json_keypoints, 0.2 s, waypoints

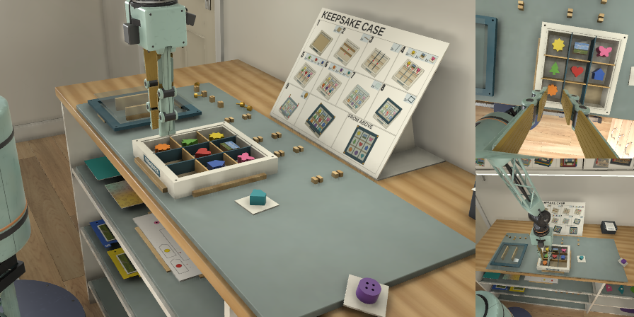R 115 -495 103, 0 -1 -100, -64 -77 0, 36. Base. Camera -879 -1059 546, 84 33 -43, 37 -93 0
{"arm": {"points": [114.6, -494.0, 223.3, 132.5, -473.2, 103.1, 96.9, -516.3, 103.4]}, "base": [0.0, 0.0, 0.000]}

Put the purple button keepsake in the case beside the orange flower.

{"arm": {"points": [94.9, -529.5, 227.3, 117.6, -502.7, 107.7, 72.2, -551.9, 106.8]}, "base": [0.0, 0.1, 0.000]}
